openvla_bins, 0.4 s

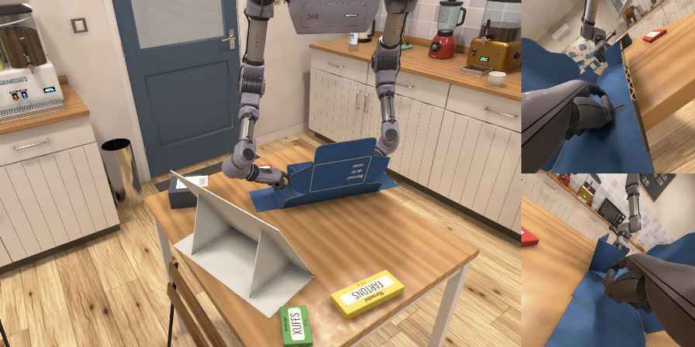R 70 67 1441, 37 75 55, 90 -44 1, 0, tips 32 78 95, 26 109 122, 5 41 64, -11 38 59, -27 36 55. L 361 47 1505, -25 90 36, 83 1 55, 0, tips 33 -78 95, 27 -112 121, 5 -40 64, -11 -38 59, -27 -36 55. Base. Camera 810, -4 -86 -51

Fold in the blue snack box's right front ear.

152 119 154 128 128 128 0 128 128 128 128 128 128 128 128 128 128 128 128 128 128 128 128 128 128 128 128 128 0 128 128 128 128 130 128 128 128 128 128 128 128 128 128 128 128 128 128
